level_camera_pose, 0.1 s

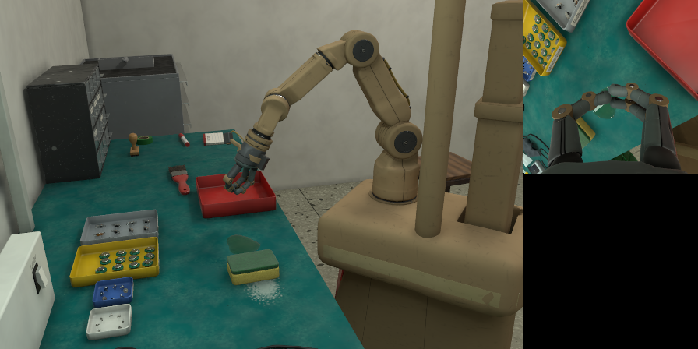R -84 442 1042, -48 88 -7, 49 33 81, 0, tips 0 -7 108, 10 5 109, -10 5 109. Camera 538, -1 36 93, 100 3 0
R479611511452588493549533581000t500500500i500500500m500500500

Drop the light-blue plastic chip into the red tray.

R480611520443582497540531586001t500502499i500498499m500498499
